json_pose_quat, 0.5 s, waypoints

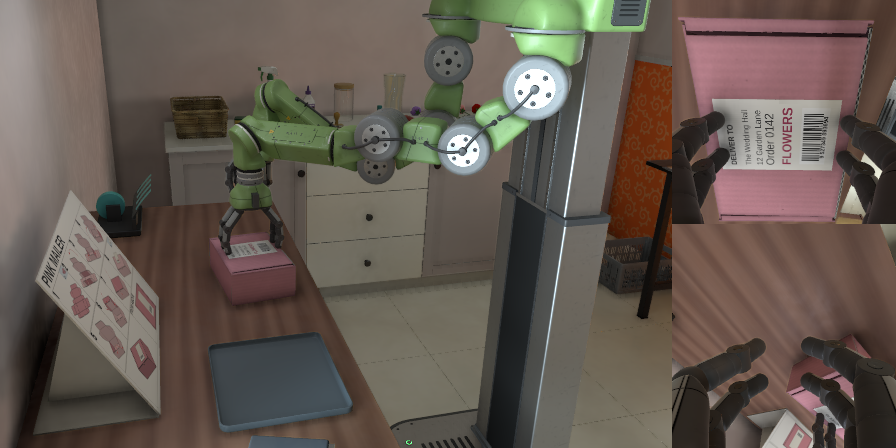R 558 -345 955, 33 7 -94, -79 56 -24, 30, tips 18 -23 146, 18 23 146, -18 23 147, -18 -23 147. L 567 -148 892, 1 0 -100, -99 -13 -1, 101, tips 18 57 147, 18 -60 147, -18 -59 147, -18 59 147. Base. Camera 731 1233 1475, -24 -90 -36, -97 25 2
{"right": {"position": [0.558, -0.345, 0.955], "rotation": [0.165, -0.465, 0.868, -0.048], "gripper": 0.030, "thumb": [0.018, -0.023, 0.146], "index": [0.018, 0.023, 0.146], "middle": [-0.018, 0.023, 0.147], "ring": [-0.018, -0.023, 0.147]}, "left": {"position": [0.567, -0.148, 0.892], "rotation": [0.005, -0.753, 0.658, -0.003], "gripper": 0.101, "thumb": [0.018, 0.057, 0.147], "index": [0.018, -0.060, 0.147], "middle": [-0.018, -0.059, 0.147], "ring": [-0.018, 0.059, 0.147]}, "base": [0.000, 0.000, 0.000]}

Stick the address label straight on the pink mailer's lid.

{"left": {"position": [0.568, -0.148, 0.887], "rotation": [0.008, -0.753, 0.658, -0.005], "gripper": 0.086, "thumb": [0.018, 0.041, 0.147], "index": [0.018, -0.033, 0.148], "middle": [-0.018, -0.033, 0.148], "ring": [-0.018, 0.031, 0.147]}}
